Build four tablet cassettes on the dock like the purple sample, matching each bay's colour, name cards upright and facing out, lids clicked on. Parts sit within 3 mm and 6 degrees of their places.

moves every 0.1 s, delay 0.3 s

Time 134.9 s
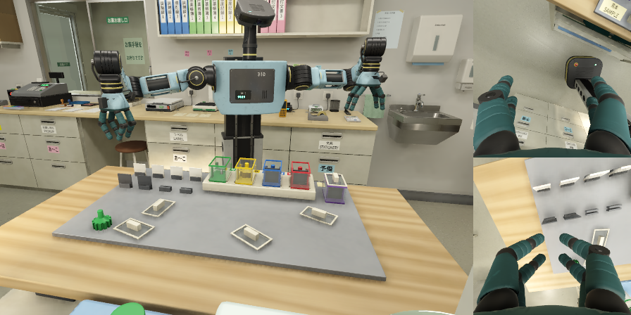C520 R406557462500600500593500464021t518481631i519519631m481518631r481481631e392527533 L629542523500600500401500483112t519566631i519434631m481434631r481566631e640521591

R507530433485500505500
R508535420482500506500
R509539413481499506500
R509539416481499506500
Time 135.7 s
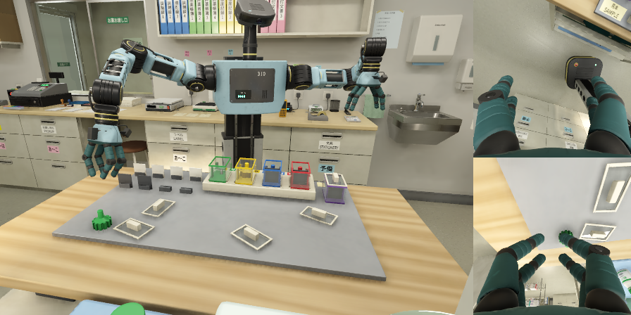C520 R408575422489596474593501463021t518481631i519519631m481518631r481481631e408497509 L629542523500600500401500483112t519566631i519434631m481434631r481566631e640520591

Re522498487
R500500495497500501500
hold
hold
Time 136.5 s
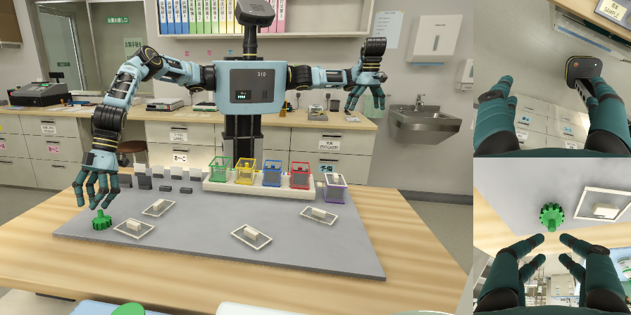C520 R410585403484590459593500464021t518481631i519519631m481518631r481481631e423502495 L629542523500600500401500483112t519566631i519434631m481434631r481566631e640521591

R499505501500504500500e520497491
Re515498494
R499500501
hold
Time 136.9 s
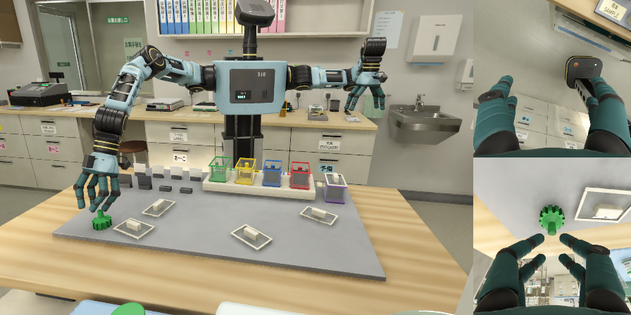C520 R410587403483590460592500460021t518481631i519519631m481518631r481481631e427502493 L629542523500600500401500483112t519566631i519434631m481434631r481566631e640521591

hold
hold
Rt500506500i500495500m500494500r500506500
hold
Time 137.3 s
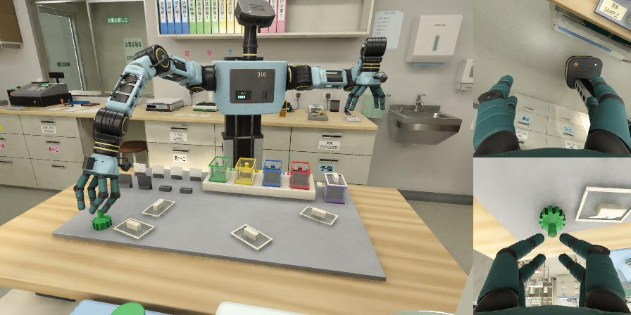C520 R410588403482590460591500458021t518481631i519519631m481518631r481481631e430501491 L629542523500600500401500483112t519566631i519434631m481434631r481566631e640521591

hold
Rt500506500i500495500m500494500r500506500
Rt500506500i500495500m500494500r500506500
Rt500506500m500494500
Rt500506500i500495500m500494500r500506500
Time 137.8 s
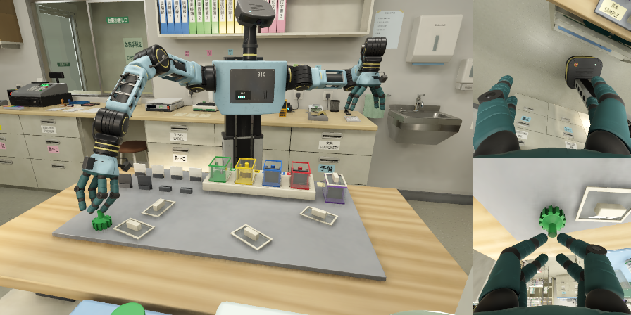C520 R410588403482590460591500458012t518486631i519515631m481514631r481486631e430501491 L629542523500600500401500483112t519566631i519434631m481434631r481566631e640521591

Ri500495500m500495500r500505500
Rt500500499i500495500
Rt500502499i500499500m500497499r500503499
Rt500506497i500494497m500492496r500508496
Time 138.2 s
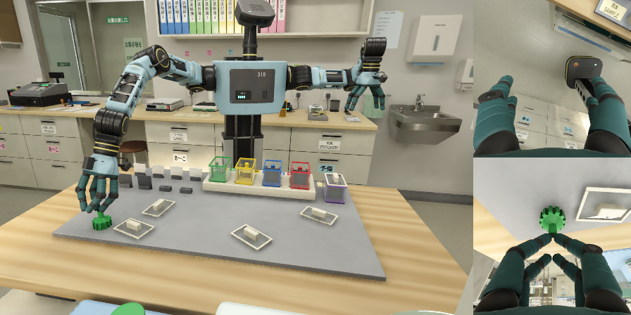C520 R410588403482590460591500458001t518493632i519510631m481507631r481492631e430501491 L629542523500600500401500483112t519566631i519434631m481434631r481566631e640521591

Rt500508497i500493496m500490495r500510495
Rt500507498
hold
Rt500504498i500494497m500493496r500507496
Rt500496499i500500498m500501498r500499498
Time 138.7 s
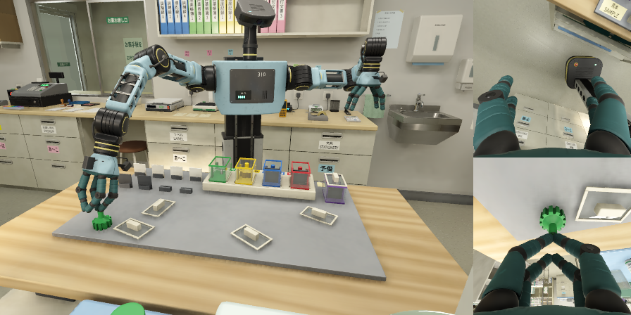C520 R410587403482590460591500458000t518495631i519508631m481506632r481494631e430501491 L629542523500600500401500483112t519566631i519434631m481434631r481566631e640521591

Rt500488500i500507500m500510500r500491500
Rt500486500i500510500m500512500r500488500
Ri500509501
Rt500495500
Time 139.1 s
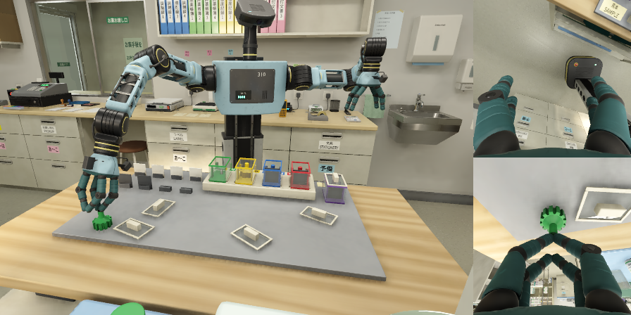C520 R410588403482590460591500458000t518494630i519509630m481507631r481493631e430501491 L629542523500600500401500483112t519566631i519434631m481434631r481566631e640521591

Rm500503500
hold
R500500501
R500501502499501500500
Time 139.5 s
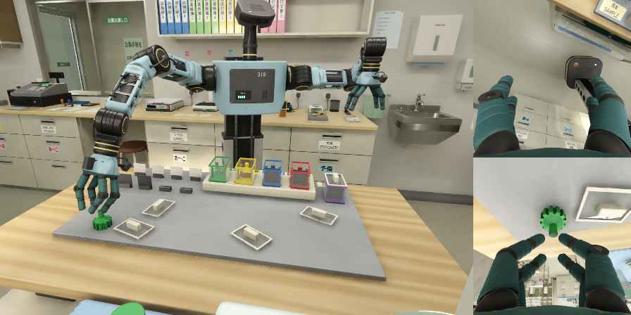C520 R410588403482590460591500458020t518482631i519518631m481518631r481482631e430501491 L629542523500600500401500483112t519566631i519434631m481434631r481566631e640521591

R500498502
R500491501e496497502
R500488501e494497503
Re495499502
R499496502
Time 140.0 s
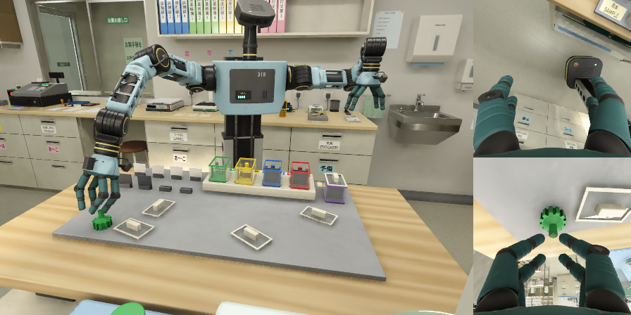C520 R410588403481590460590500457020t518482631i519518631m481518631r481482631e431500491 L629542523500600500401500483112t519566631i519434631m481434631r481566631e640521591

hold
hold
hold
R500492501
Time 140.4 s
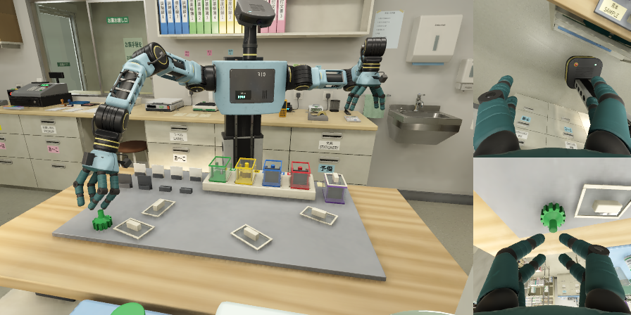C520 R410585403481590460590500457020t518482631i519518631m481518631r481482631e429499493 L629542523500600500401500483112t519566631i519434631m481434631r481566631e640521591

R500482501e495494504
R500466501e488489510
R500453501e484487513
R500443501e482487515
R500442501
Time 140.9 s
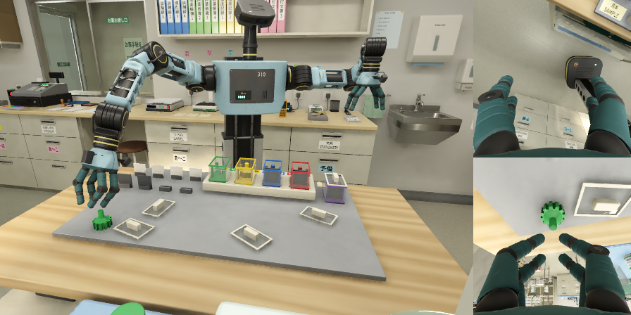C520 R410581403481590460590500457020t518482631i519518631m481518631r481482631e427497494 L629542523500600500401500483112t519566631i519434631m481434631r481566631e640521591

R499452501
R499466501
R500481501
hold
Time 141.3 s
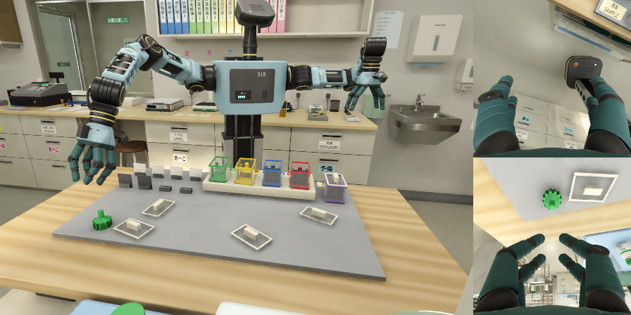C520 R410565403481590460590500457020t518482631i519518631m481518631r481482631e423493499 L629542523500600500401500483112t519566631i519434631m481434631r481566631e640521591

hold
hold
R499499502
R495498506501501500500
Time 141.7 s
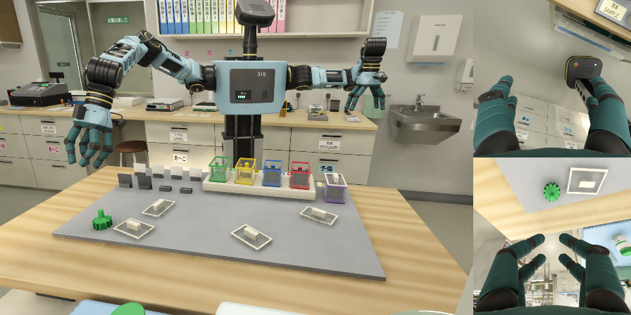C520 R410556403481590460590500457020t518482631i519518631m481518631r481482631e422490500 L629542523500600500401500483112t519566631i519434631m481434631r481566631e640521591

R485496517504503500500
R471493533507506499500e479498518
R460492552511508497500e466499531
R456493570514509494500e455505542
R460498583517508492500e451513549
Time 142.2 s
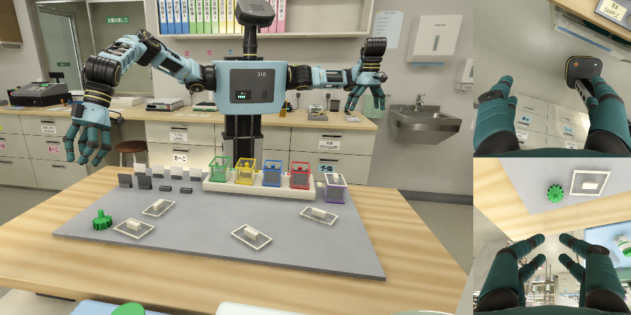C520 R407556406481591463590501456020t518482631i519518631m481518631r481482631e421490501 L629542523500600500401500483112t519566631i519434631m481434631r481566631e640521591

R473504588519505490500e451528554
R489509584519502490500e456543552
R506510575517498490500e465553542
R519509561513495491500e475561533
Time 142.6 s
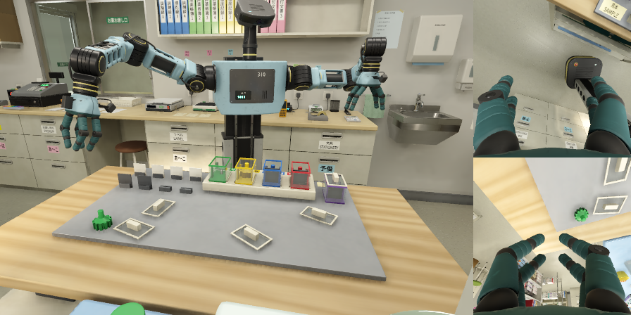C520 R393554430484597479585502447020t518482631i519518631m481518631r481482631e407490515 L629542523500600500401500483112t519566631i519434631m481434631r481566631e640521591

R529506547510492493500
R532501534507491495500
R530498524504492497500e501545501
R523496516502494498500e503534498
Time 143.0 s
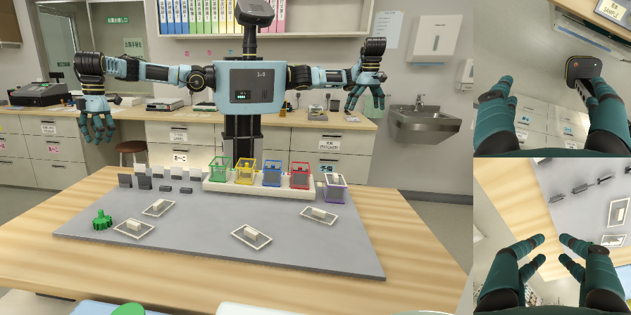C520 R397557456497600497587501451020t518482631i519518631m481518631r481482631e392514533 L629542523500600500401500483112t519566631i519434631m481434631r481566631e640520591

R515496510501496499500e504524495
R507498505e502509497
hold
hold
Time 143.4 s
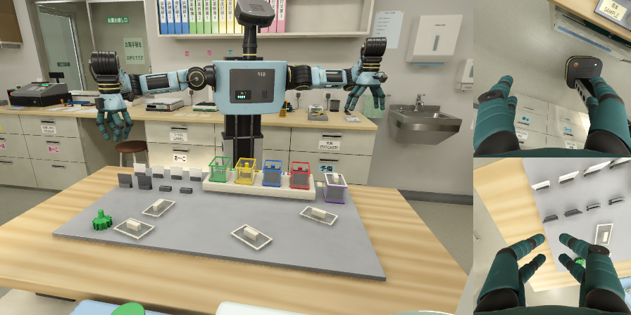C520 R405557462500600499591500458020t518482631i519518631m481518631r481482631e392525534 L629542523500600500401500483112t519566631i519434631m481434631r481566631e640521591

hold
R501503494498500501500e498486501
R501507486497499501500e496464502
R501513474494499502500e500430499 Le500499499
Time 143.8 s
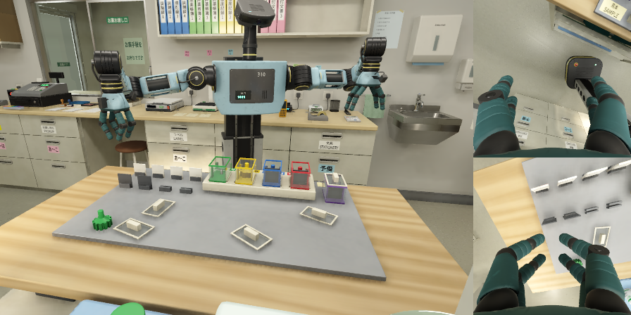C520 R406556463500600500591500459020t518482631i519518631m481518631r481482631e392528533 L629542523500600500401500483112t519566631i519434631m481434631r481566631e640521591

R502518465492499503500e508423490
R504523452490499504500
R507529435486498505500
R508535422483497506500
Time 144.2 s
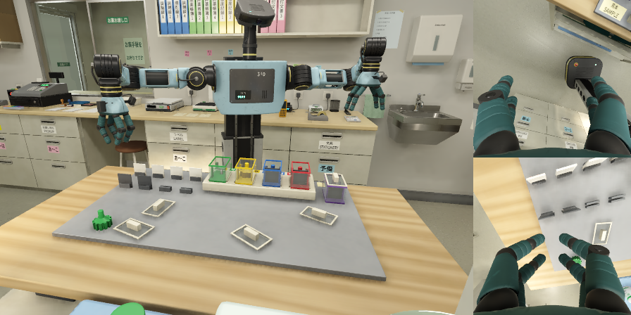C520 R406560457498600496592500460020t518482631i519518631m481518631r481482631e392517534 L629542523500600500401500483112t519566631i519434631m481434631r481566631e640521591

R509539414481497507500
R509539416481496507500
R509536423482496506500
R508532437484497504500e538523456
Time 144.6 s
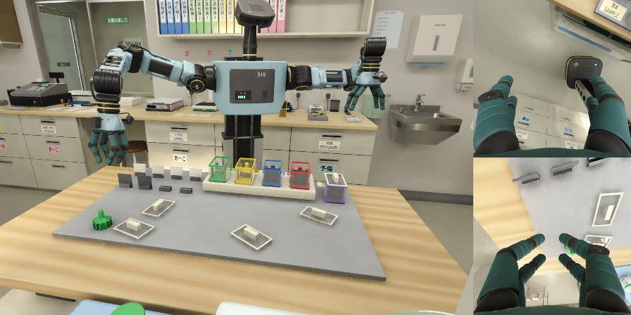C520 R407570434491598482592501461020t518482631i519518631m481518631r481482631e400497521 L629542523500600500401500483112t519566631i519434631m481434631r481566631e640521590

R506525455488498503500e536515466
R503515472491499502500e532504475
R501506485
hold
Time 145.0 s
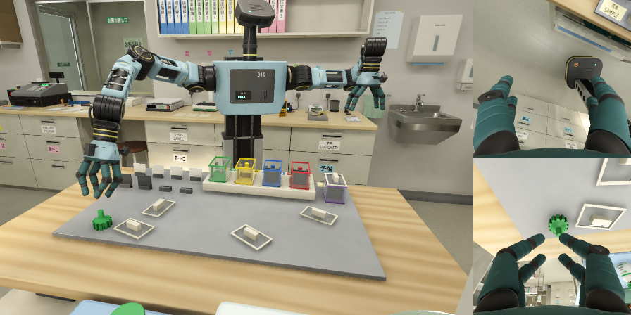C520 R410583407486592463594500465020t518482631i519518631m481518631r481482631e418503498 L629542523500600500401500483112t519566631i519434631m481434631r481566631e640521591

hold
hold
R500504502500503500500e508499496
R500507502500505500500e515497493
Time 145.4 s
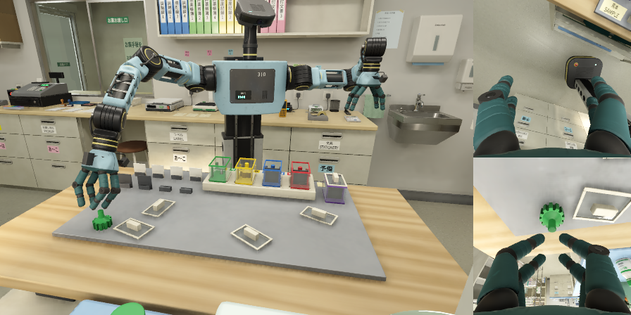C520 R410585403485590459594500465020t518482631i519518631m481518631r481482631e423503495 L629542523500600500401500483112t519566631i519434631m481434631r481566631e640521591

R500509502500505500500e520497490
R500507501500504501500e522497490
R499503501e516498493
Re509499496
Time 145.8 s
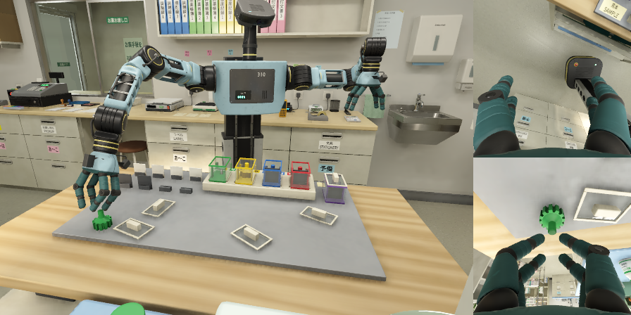C520 R411587403483590460592500461020t518482631i519518631m481518631r481482631e427502493 L629542523500600500401500483112t519566631i519434631m481434631r481566631e640521591

hold
hold
hold
Rt500504500i500495500m500495500r500505500
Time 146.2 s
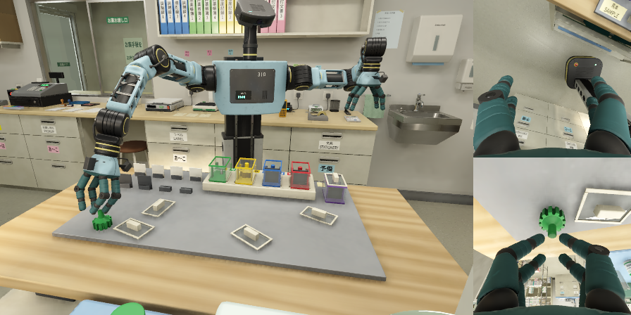C520 R410588403482590460591500459020t518482631i519518631m481518631r481482631e430501491 L629542523500600500401500483112t519566631i519434631m481434631r481566631e640521591

R500500501
Rt500504500m500495500r500505500
Rt500504500i500495500m500495500r500505500
Rt500504500i500495500m500495500r500505500
Rt500504500m500495500r500505500
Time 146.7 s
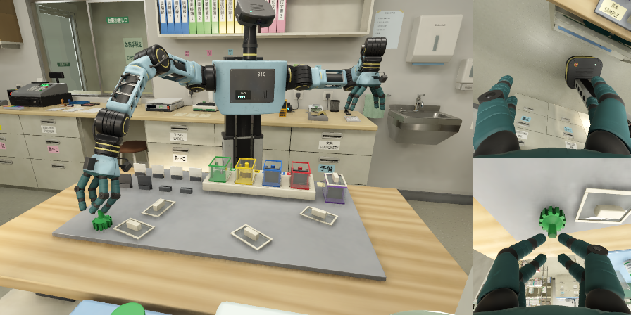C520 R410588403482590460591501459015t518484631i519515631m481516631r481484631e431501491 L629542523500600500401500483112t519566631i519434631m481434631r481566631e640521591

Rt500504500i500495500m500495500r500505500
Rt500504500i500501500m500495500r500505500
Rt500499500m500495500r500505500
Rt500502499i500495498m500496498r500504498
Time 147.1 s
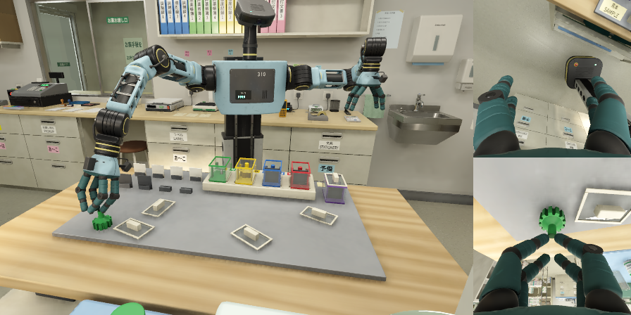C520 R410588403482590460591501459005t518489631i519511631m481510631r481490631e431501491 L629542523500600500401500483112t519566631i519434631m481434631r481566631e640521591

Rt500503498i500490496m500494496r500506496
Rt500504498i500491497
Rt500505499m500493497r500506497
Rt500504499i500494498m500493497r500507497
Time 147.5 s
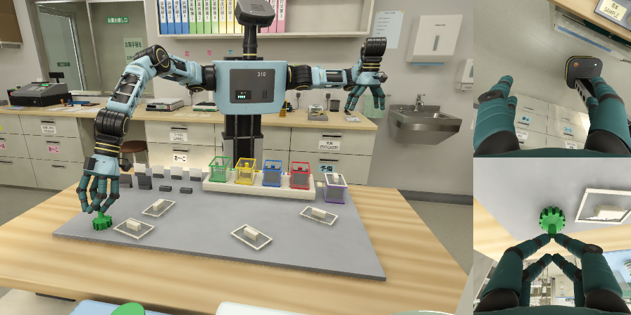C520 R410588403482590460591501459004t518490631i519511631m481507632r481493632e431501491 L629542523500600500401500483112t519566631i519434631m481434631r481566631e640521591

hold
Rt500504498i500492497m500491496r500509496
Rt500505498
Rt500501499i500497498m500496498r500504498
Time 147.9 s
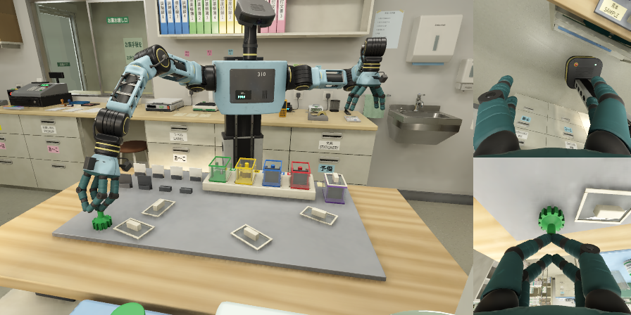C520 R410588403482590460591501459000t518493630i519506630m481506630r481494630e431501491 L629542523500600500401500483112t519566631i519434631m481434631r481566631e640521591

Rt500494500i500506500m500505500r500495500
Rt500490501i500512501m500512501r500488501
Rt500489501i500513502m500512501r500488501
hold
Rt500497500
Ri500502500
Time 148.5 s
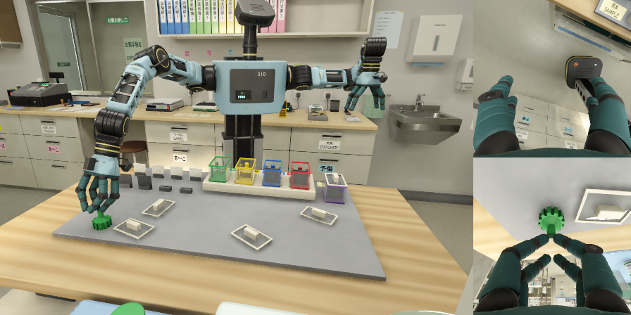C520 R410588403482590460591501459010t518486631i519512630m481512631r481488630e431501491 L629542523500600500401500483112t519566631i519434631m481434631r481566631e640521591

hold
R499500502499500499500
R499500502499501499500
R499494501
R500488501
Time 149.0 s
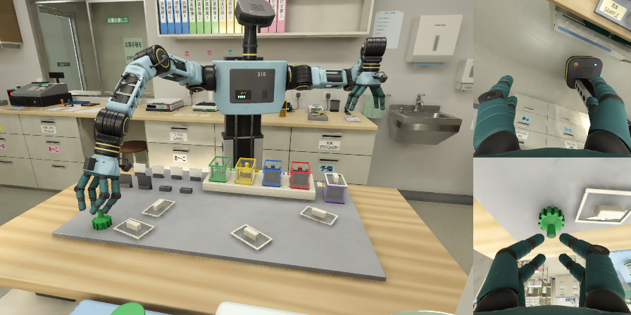C520 R410588403482590460591501459021t518481631i519519631m481519631r481481631e431501491 L629542523500600500401500483112t519566631i519434631m481434631r481566631e640521591

R500488501e496497502
hold
hold
hold
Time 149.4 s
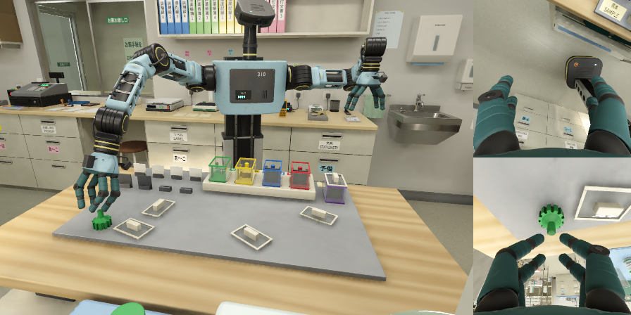C520 R410586403482590460591499459021t518481631i519519631m481519631r481481631e430500492 L629542523500600500401500483112t519566631i519434631m481434631r481566631e640521591

hold
R500499501 L500501501
R500498501e500503501 L500504501e500506499
Re499505502 L499510502e500511498
Re499508503 L499515501e500516498
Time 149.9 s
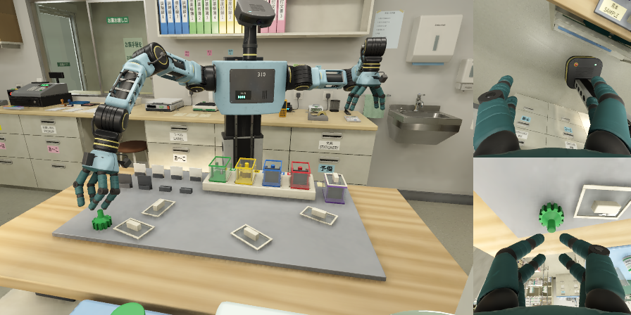C520 R410585403482590460591500459021t518481631i519519631m481519631r481481631e429499492 L629542523500600500401500483112t519566631i519434631m481434631r481566631e640521591

Re499510504 L499518501e500519499
Re500511504 L500519501e500520499
Re500511504 L500518501e500520499
R500500501e500509503 L500516501e500517499
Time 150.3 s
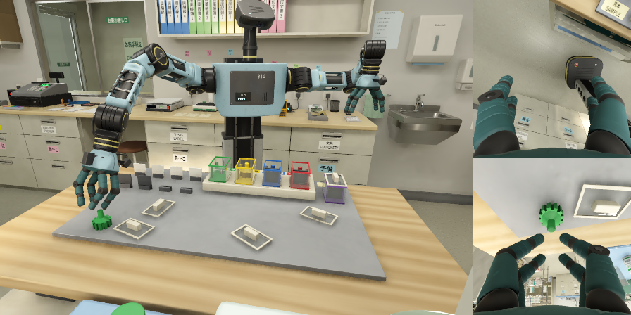C520 R410585403482590460591499459021t518481631i519519631m481519631r481481631e429500493 L629545523500600500401500483112t519566631i519434631m481434631r481566631e640524591

Re500508502 L500512501e500512499
hold
hold
hold
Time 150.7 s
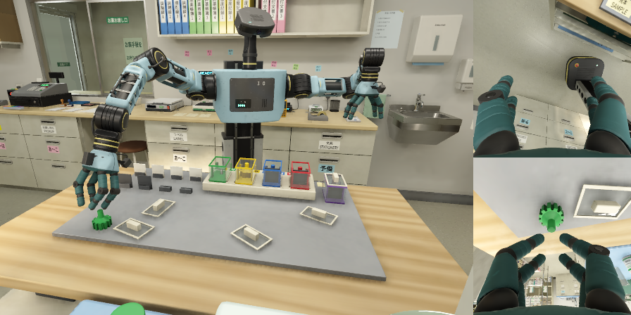C520 R410585403482590460591500459021t518481631i519519631m481519631r481481631e428504495 L629552523500600500401500483112t519566631i519434631m481434631r481566631e640531591

hold
R500500502500497500500
R500499502500495500500
R499499502500493500500e491504503
R499499501500493501500
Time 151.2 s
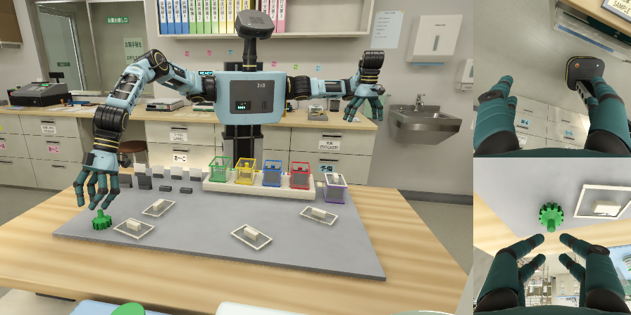C520 R410585403482590460591499459021t518481631i519519631m481519631r481481631e428504495 L629553523500600500401500483112t519566631i519434631m481434631r481566631e640532591

hold
hold
hold
R500503501e495506500
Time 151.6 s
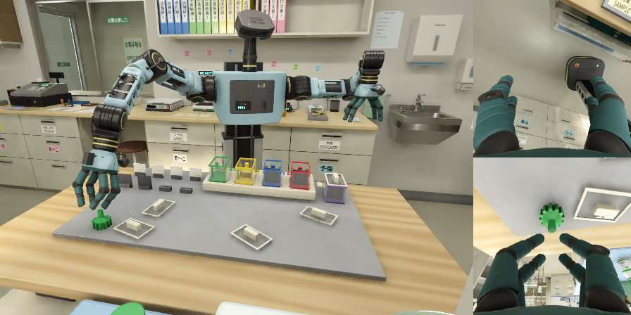C520 R410585403485590459594500465021t518481631i519519631m481519631r481481631e426505496 L629553523500600500401500483112t519566631i519434631m481434631r481566631e640532591

R499507502500500499500
R499511502
R499513501t500504500i500495500m500494500r500505500
R500512501
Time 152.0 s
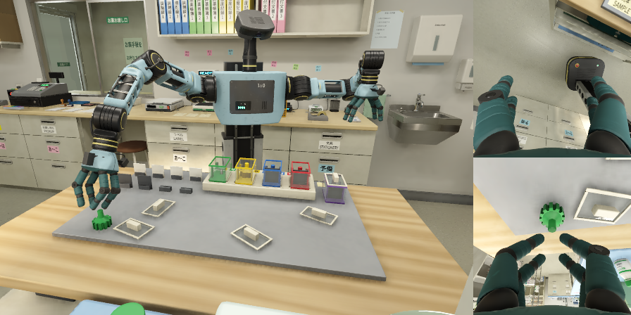C520 R410585403485590458594501467021t518481631i519519631m481519631r481481631e425505496 L629553523500600500401500483112t519566631i519434631m481434631r481566631e640532591

R500510501t500504500i500495500r500505500e497510498
Rt500504500i500495500m500494500r500505500
Rt500504500i500495500m500494500r500505500
Rt500502500i500499500m500494500r500505500
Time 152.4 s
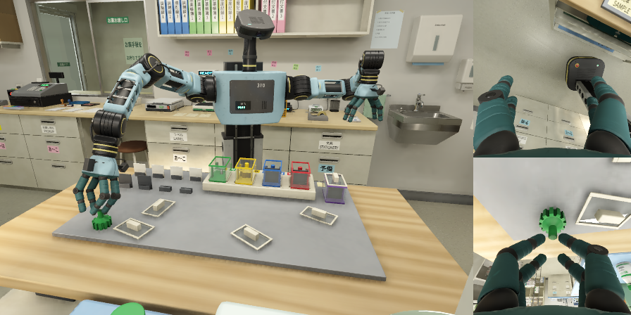C520 R410589403486590459594500467016t518484631i519516631m481515631r481484631e424508496 L629553523500600500401500483112t519566631i519434631m481434631r481566631e640532591

R500500501t500499500m500494500r500505500
Ri500500499m500495500r500505500
Rr500505500
Rt500504499i500494498m500496498r500504498
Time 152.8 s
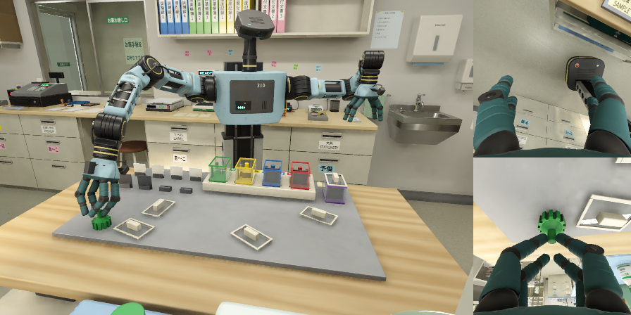C520 R410591403486590459594500467011t518486631i519513632m481509631r481489631e423510496 L629553523500600500401500483112t519566631i519434631m481434631r481566631e640532591

Rt500508497i500488496m500490494r500509495
Rt500512496i500482493m500484491r500515492
R500498502t500511495r500515492
R501493502500499500500
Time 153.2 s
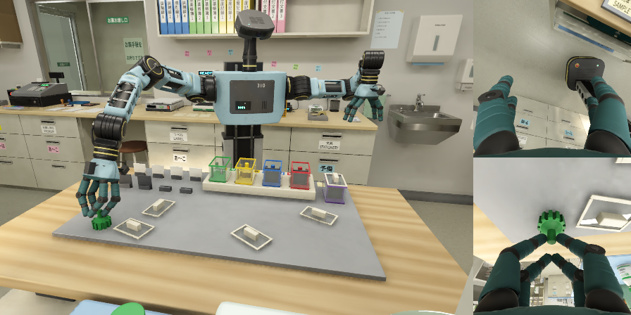C520 R410591403486590459594500467012t518485631i519513631m481506632r481493632e423510496 L629553523500600500401500483112t519566631i519434631m481434631r481566631e640532591

R503485505500497500500
R511472511500491500500t500510496i500483492
R520459520500483500500
R534449533500471500500
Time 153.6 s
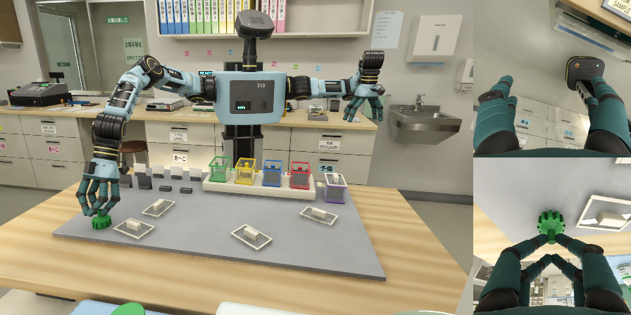C520 R410590403486590458594500467008t518487630i519512631m481505631r481494630e423509496 L629553523500600500401500483112t519566631i519434631m481434631r481566631e640532591

R545446544501461500500e468472547
R555454551501454500500e466484548
R560465555501450500500e467498543
R562479556501447499500e470510534
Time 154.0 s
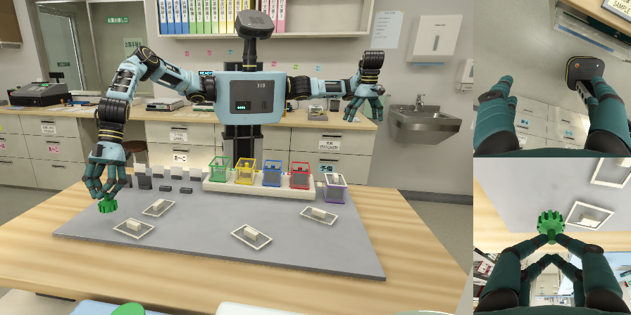C520 R416579409493590457599500484008t518487630i519512631m481505631r481494630e417501504 L629553523500600500401500483112t519566631i519434631m481434631r481566631e640532591

R563489556501446499500
R563496557501446499500
R563499557501446500500
R563499557501446500500
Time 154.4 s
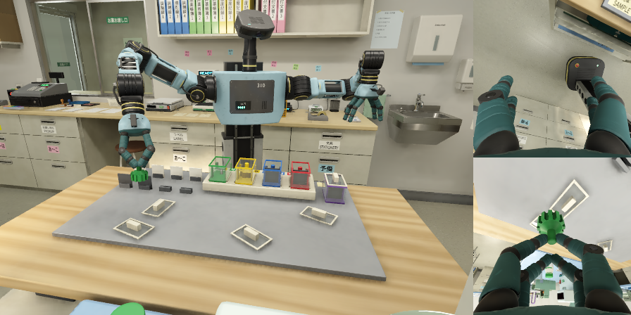C520 R437565426517590460592501539008t518487630i519512631m481505631r481494630e406497520 L629553523500600500401500483112t519566631i519434631m481434631r481566631e640532590

R564499557501446500500
R564499557502447499500
R563500556502448499500
R557500551501452499500e522486477
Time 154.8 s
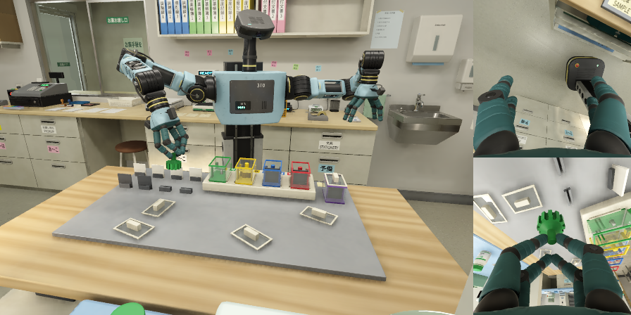C520 R462564448538591481544501590008t518487630i519512631m481505631r481494630e401503523 L629553523500600500401500483112t519566631i519434631m481434631r481566631e640532590

R549500544501458499500
R537501533501469499500
R525503523501479499500
R513503513501488499500
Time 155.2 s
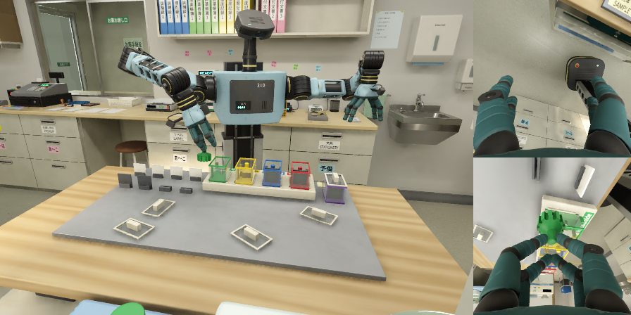C520 R480564465542591504492500600008t518487630i519512631m481505631r481494630e406500518 L629553523500600500401500483112t519566631i519434631m481434631r481566631e640532590

hold
hold
hold
hold
